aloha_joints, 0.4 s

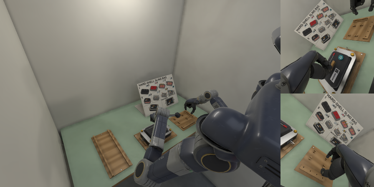R joints 57 13 -44 105 15 -77 -9, 475 -290 943, 0 0 -100, 100 -1 0, 25, tips 15 19 124, 15 75 126, 6 44 74, -10 40 66, -22 39 60. L joints 31 36 -75 95 23 -67 20, 491 19 935, 1 0 -100, -86 51 -1, 0, tips 15 -44 123, 24 -51 125, 6 -50 125, -10 -43 56, -22 -42 51. Torso joints 686. Base. Camera 4 522 1623, 69 -49 -53, -57 -82 3
[0.547, 0.631, -1.311, 1.653, 0.405, -1.173, 0.350, 0.00, 0.015, -0.044, 0.123, 0.024, -0.051, 0.125, 0.006, -0.050, 0.125, -0.010, -0.043, 0.056, -0.022, -0.042, 0.051, 1.000, 0.220, -0.770, 1.838, 0.269, -1.350, -0.157, 0.26, 0.015, 0.019, 0.124, 0.015, 0.075, 0.126, 0.006, 0.044, 0.074, -0.010, 0.040, 0.066, -0.022, 0.039, 0.060, 0.686, 0.000, 0.000, 0.000]

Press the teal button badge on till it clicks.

[1.054, 0.585, -1.413, 1.798, 0.612, -1.199, -0.021, 0.00, 0.015, -0.046, 0.122, 0.023, -0.049, 0.124, 0.006, -0.049, 0.124, -0.010, -0.043, 0.057, -0.021, -0.041, 0.052, 0.998, 0.221, -0.771, 1.834, 0.268, -1.348, -0.156, 0.26, 0.015, 0.018, 0.124, 0.015, 0.074, 0.125, 0.006, 0.043, 0.073, -0.010, 0.041, 0.065, -0.021, 0.039, 0.060, 0.686, 0.000, 0.000, 0.000]
